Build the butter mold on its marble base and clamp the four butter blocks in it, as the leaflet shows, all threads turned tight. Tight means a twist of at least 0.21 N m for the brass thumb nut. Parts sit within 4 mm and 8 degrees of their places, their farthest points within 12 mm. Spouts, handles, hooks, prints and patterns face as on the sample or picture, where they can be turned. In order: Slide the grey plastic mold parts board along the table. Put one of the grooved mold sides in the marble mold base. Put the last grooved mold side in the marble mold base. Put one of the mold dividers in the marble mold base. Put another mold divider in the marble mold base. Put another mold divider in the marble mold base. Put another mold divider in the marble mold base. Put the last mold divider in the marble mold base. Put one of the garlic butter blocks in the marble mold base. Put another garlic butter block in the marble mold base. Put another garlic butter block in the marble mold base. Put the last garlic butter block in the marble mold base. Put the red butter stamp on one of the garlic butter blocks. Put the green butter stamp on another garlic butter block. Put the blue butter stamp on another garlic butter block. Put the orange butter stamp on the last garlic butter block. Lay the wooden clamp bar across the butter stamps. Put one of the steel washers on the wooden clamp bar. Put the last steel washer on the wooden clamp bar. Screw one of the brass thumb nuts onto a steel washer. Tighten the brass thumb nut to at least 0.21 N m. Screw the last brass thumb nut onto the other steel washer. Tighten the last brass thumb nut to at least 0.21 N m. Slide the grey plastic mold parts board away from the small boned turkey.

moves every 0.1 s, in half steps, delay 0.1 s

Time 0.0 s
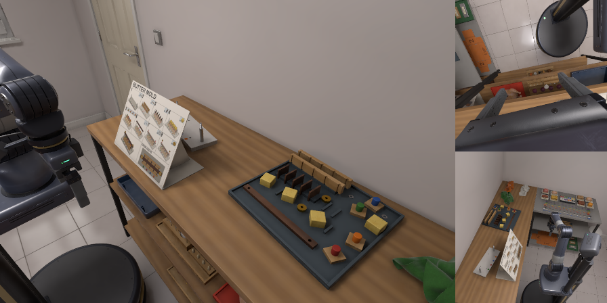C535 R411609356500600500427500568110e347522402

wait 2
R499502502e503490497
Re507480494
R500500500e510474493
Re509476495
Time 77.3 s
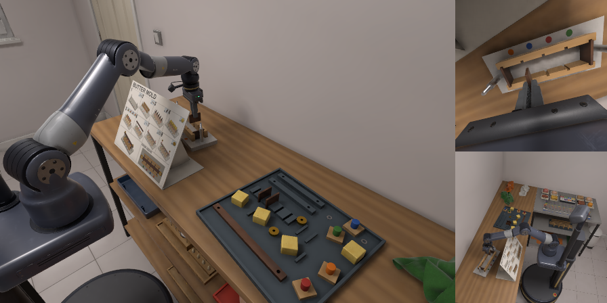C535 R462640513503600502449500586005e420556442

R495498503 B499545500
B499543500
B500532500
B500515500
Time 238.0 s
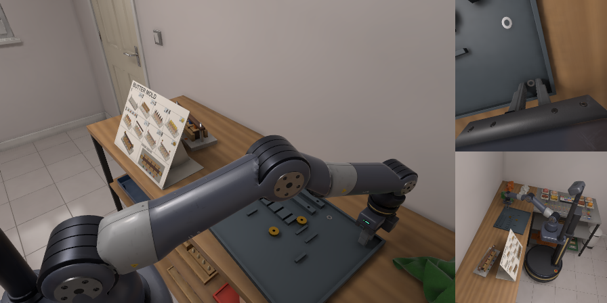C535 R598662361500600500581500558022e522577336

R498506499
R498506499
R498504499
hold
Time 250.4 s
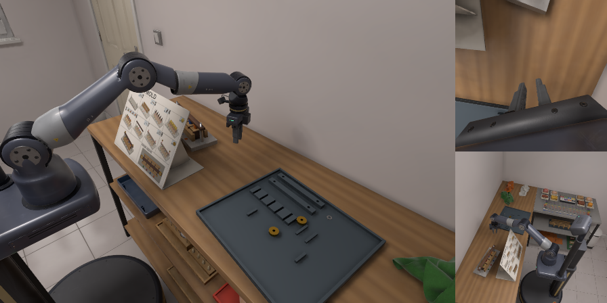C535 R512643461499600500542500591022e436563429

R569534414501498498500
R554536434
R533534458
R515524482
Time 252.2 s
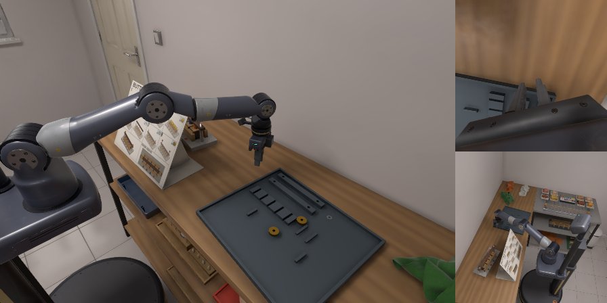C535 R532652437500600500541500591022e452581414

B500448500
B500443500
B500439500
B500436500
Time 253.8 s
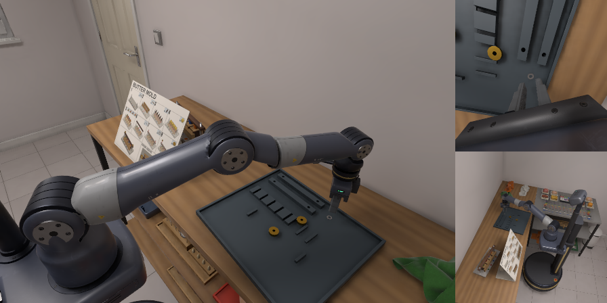C535 R581653383500600500541500591022e500581360

R496516501
R496520501
R496520501
R497512501
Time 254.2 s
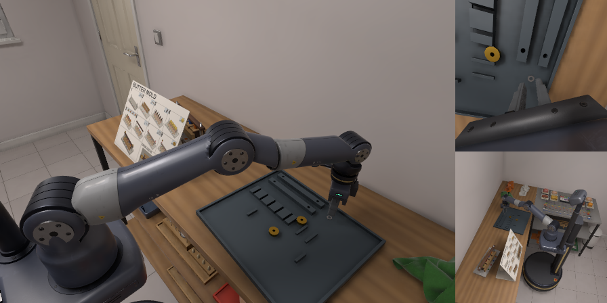C535 R580656383500600500541500591022e501582360

hold
hold
hold
R498500499
R498504499
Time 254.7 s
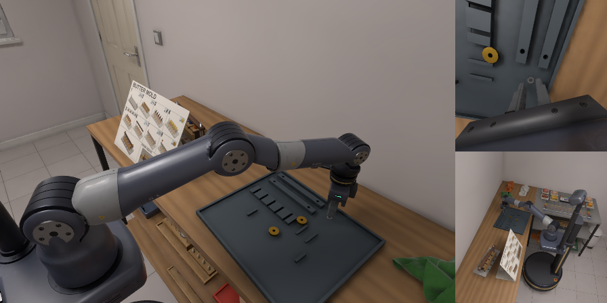C535 R580658383500600500541500591022e501583360

R499508497
R499510497
R499510497
R496510499
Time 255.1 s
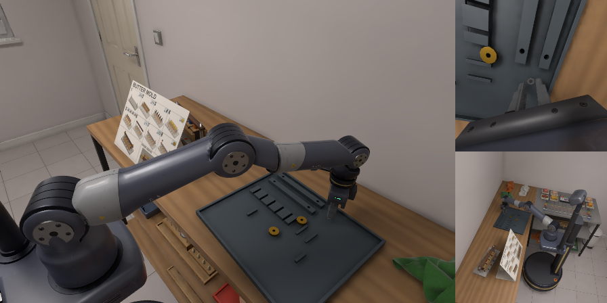C535 R581660383500600500541500591022e501583360

R496510499
R498510499
R498510499
R498506499
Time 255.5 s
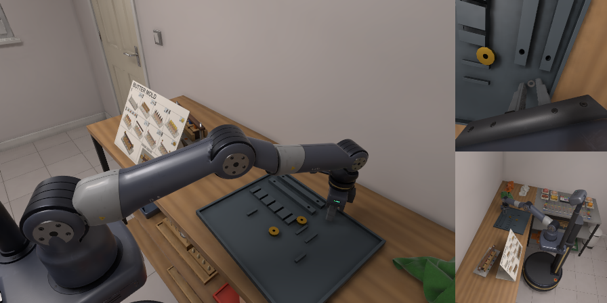C535 R580662383500600500541500591022e501584360

R499504497
R499504497
R498502499
hold
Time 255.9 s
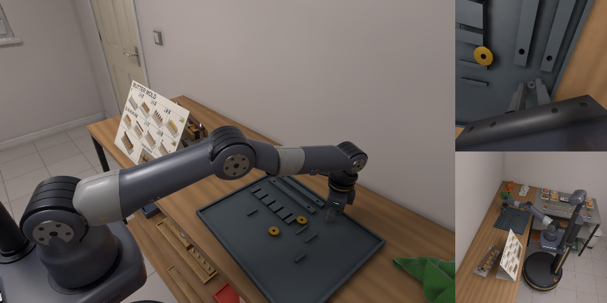C535 R580664383500600500541500591022e501585360

R498500499
hold
hold
R498500499500500500490
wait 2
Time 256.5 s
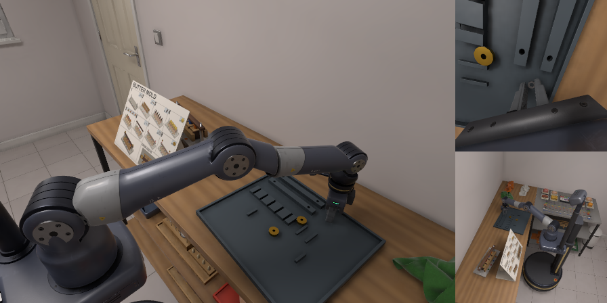C535 R580664383500600500541500591014e501585360

hold
R497494501
R494478504500500500497
R483458513
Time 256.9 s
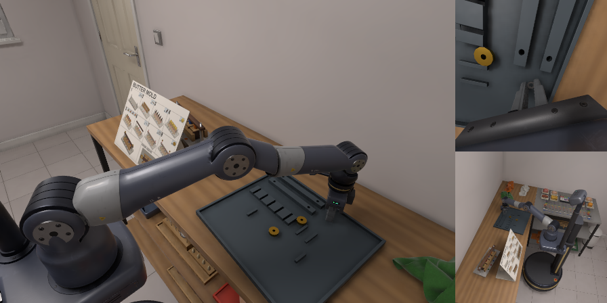C535 R580663383500600500541500591014e501585360

R463446534
R441446556
R425450572500498500500
R419458578500496500500
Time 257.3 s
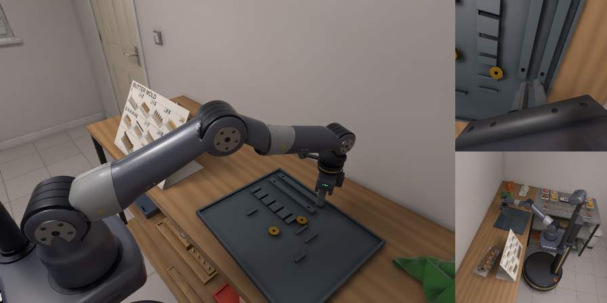C535 R569651394500600500540500591014e494567365

R414462585500494500500
R415468583
R412470585500496500500
R413472583500496500500
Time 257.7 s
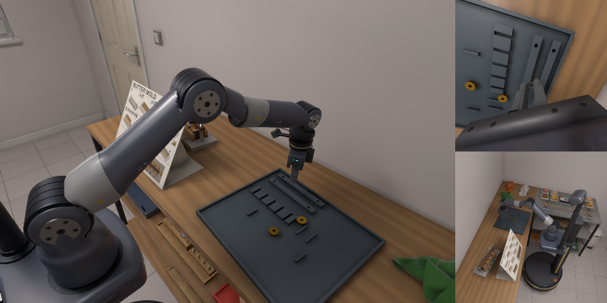C535 R553645411501600499538500593014e485557372

R413474583502496501500
R413476583502494501500
R413476585
R413478585499496502500
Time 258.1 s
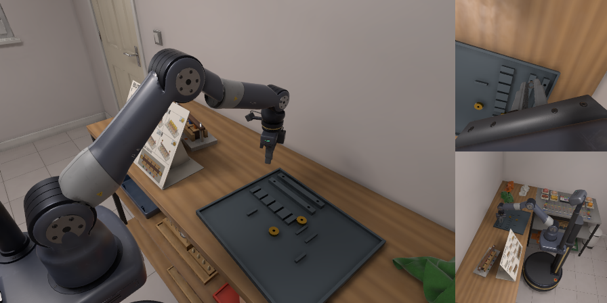C535 R531639432501600500534500594014e471548382

R413478583499494502500
R412478585
R413478583502496501500
R413480583502494501500
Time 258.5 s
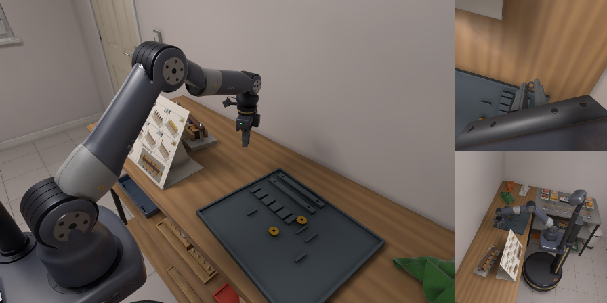C535 R512635450501600499531500595014e461547390

R413482583
R412484585500496500500
R412484585500494500500
R414488581
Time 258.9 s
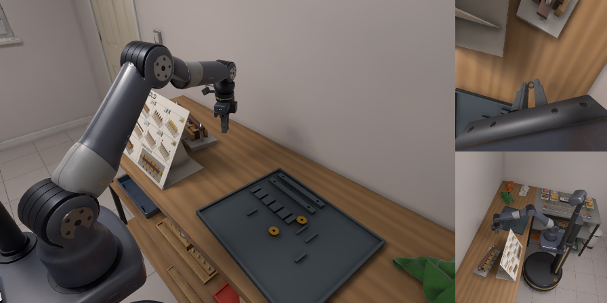C535 R493631469501600499527500596014e452550399

R413490583502496501500
R416496581
R428504569500498500500
R445514551
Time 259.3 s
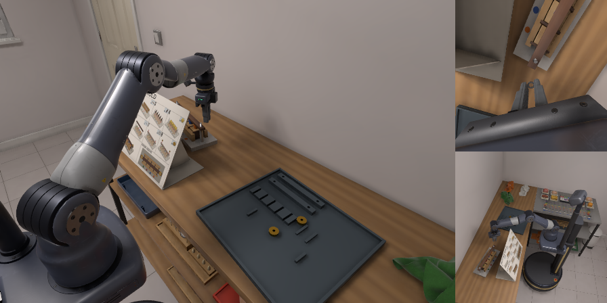C535 R477631485501600500525500597014e446556407

R469520530
R488520511
hold
hold
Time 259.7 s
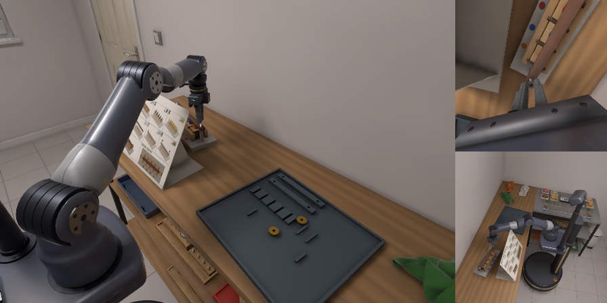C535 R471635491501600499525500597014e443563412

hold
hold
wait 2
R500498494
hold
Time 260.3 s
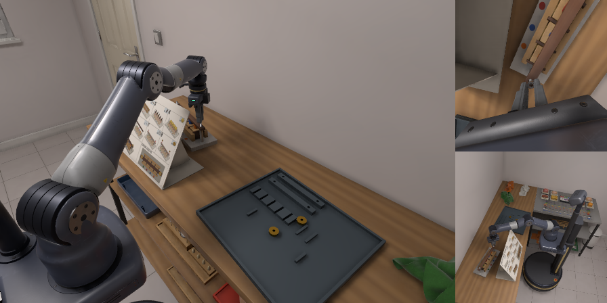C535 R471635491501600500525500597014e443563412

R501498496
hold
hold
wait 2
R499502496
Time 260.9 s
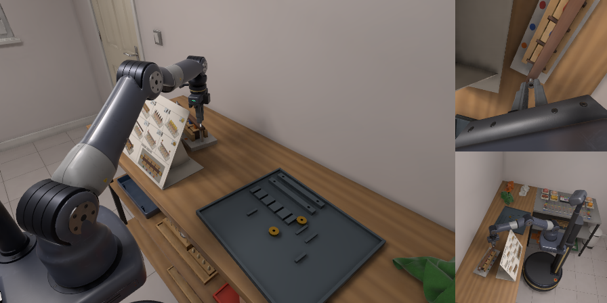C535 R471635491501600500525500597014e443563412

R499504496
R501506498
R501508498
R499508497
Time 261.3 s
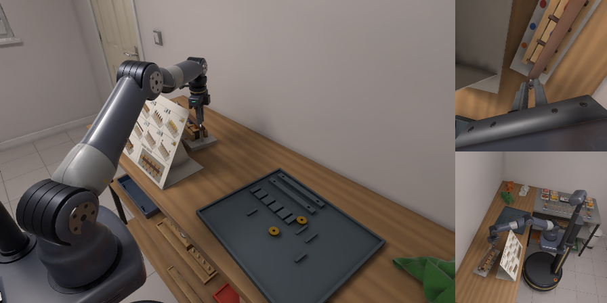C535 R471636491501600499525500597014e443563412

R499506496
R499508496
R501508498
R501508498
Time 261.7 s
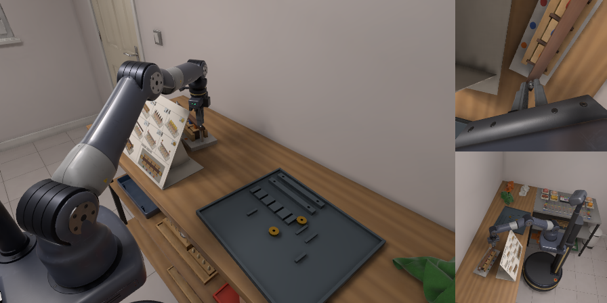C535 R471639491501600500525500597014e443563412

R499506497
R499506496
R499504497
hold
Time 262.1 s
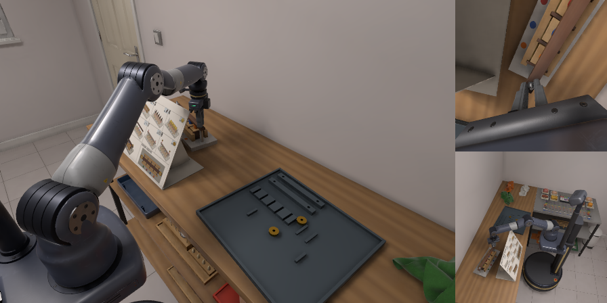C535 R471640491501600500525500597014e443564413

hold
R501498496502500501523
hold
hold
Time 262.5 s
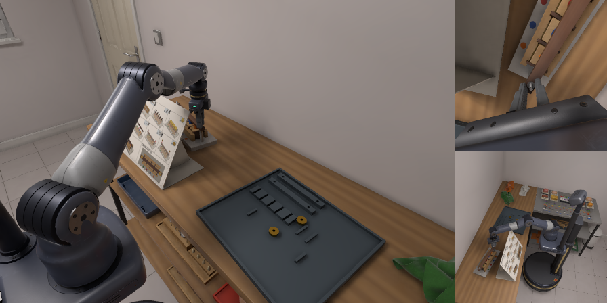C535 R471641491501600500525500597023e443564413

R499498497
hold
R502482494
R506464489498498499500
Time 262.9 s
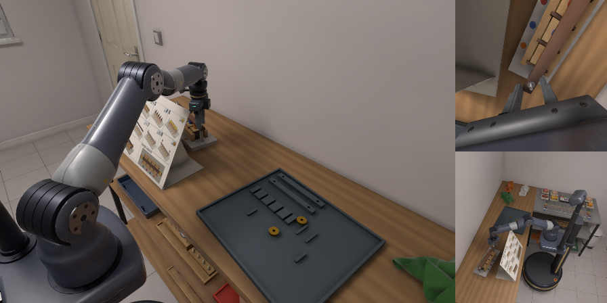C535 R471640491501600500525500597037e443564413

R525454464498490499500
R547454436500478500500
R563464414502462501500
R568480405500446500500
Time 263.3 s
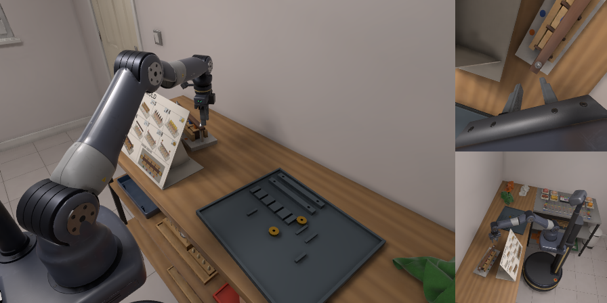C535 R479631481501600500513500599037e445556407

R571494402500436500500
R574502400500434500500
R573506402498434499500
R570510403498434499500
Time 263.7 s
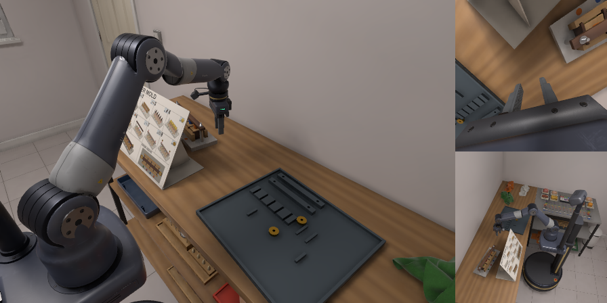C535 R494631460501600500466500594037e451544394

R570512405500434500500
R570514403500434500500
R570516405500434500500
R570518405498434499500
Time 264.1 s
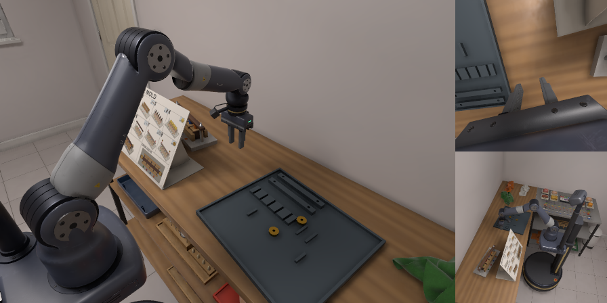C535 R510634439500600500425500566037e458539384

R570518403498434499500
R570518403500434500500
R570518405501434498500
R570520403499432497500
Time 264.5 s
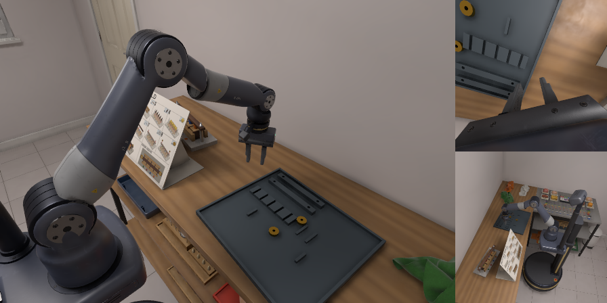C535 R526638419500600500403500523037e466539375

R570522405498434499500
R569522407500434500500
R570526405500434500500
R570530405501438498500
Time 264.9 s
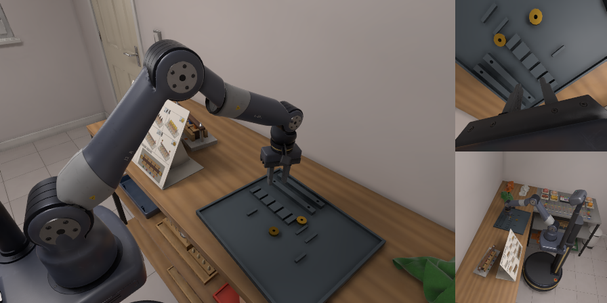C535 R543644396500600500405500467037e478544365

R567536408499450497500
R559540419499466497500
R541540442500480500500
R518534470500492500500
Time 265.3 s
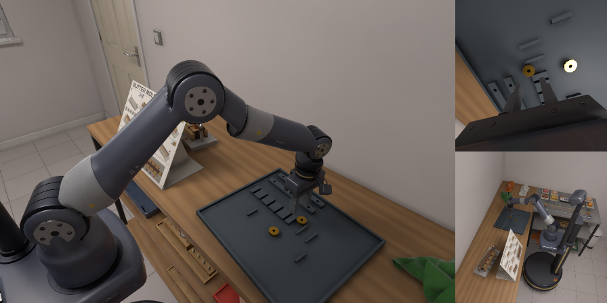C535 R556652380500600500418500443037e485550358

R506520489
hold
R498498499
hold
hold
